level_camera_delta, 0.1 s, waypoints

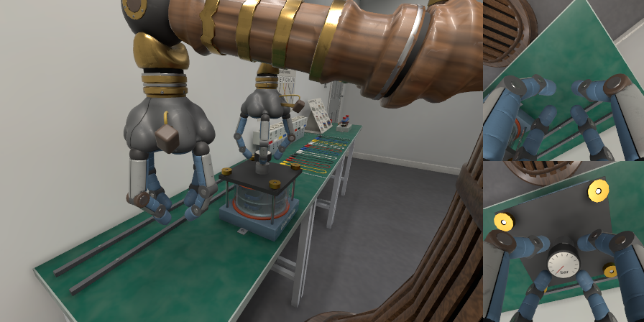R 65 196 606, 0 100 0, -100 0 9, 62, tips 0 -40 179, 41 0 179, 0 41 179, -41 0 179. L -107 200 324, 0 100 0, -48 0 -88, 38, tips 0 29 179, 28 1 179, 0 -28 178, -29 0 179. Camera 1205, 0 34 94, 100 -1 0

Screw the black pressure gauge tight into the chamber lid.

R499500501501415499501t500500500i501500500m500500500r499500500 L500500501500500500501t500500500i499500500m501501500r501500499
